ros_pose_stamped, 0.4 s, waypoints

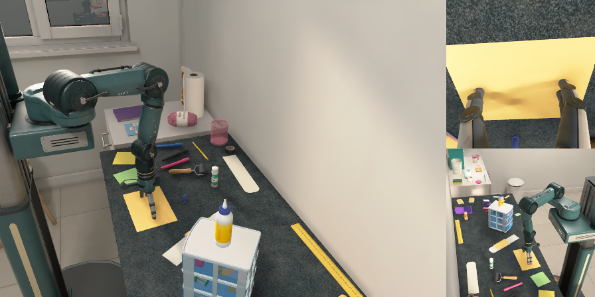R 300 -41 13, 0 0 -100, -6 100 0, 106, tips 0 -64 122, 10 63 123, -10 62 123. Camera 154 -1012 834, 34 78 -52, 93 -37 4
pose: {position: {x: 0.2996, y: -0.0410, z: 0.0131}, orientation: {x: 0.032, y: -0.999, z: 0.001, w: 0.001}}
gripper: {position: 0.1059}
thumb: {thumb_x: 0.0000, thumb_y: -0.0636, thumb_z: 0.1223}
index: {index_x: 0.0097, index_y: 0.0628, index_z: 0.1231}
middle: {middle_x: -0.0097, middle_y: 0.0624, middle_z: 0.1232}

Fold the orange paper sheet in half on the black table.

pose: {position: {x: 0.3002, y: -0.0407, z: 0.0111}, orientation: {x: 0.032, y: -0.999, z: 0.002, w: 0.001}}
gripper: {position: 0.0882}
thumb: {thumb_x: 0.0000, thumb_y: -0.0512, thumb_z: 0.1223}
index: {index_x: 0.0097, index_y: 0.0505, index_z: 0.1230}
middle: {middle_x: -0.0097, middle_y: 0.0499, middle_z: 0.1230}
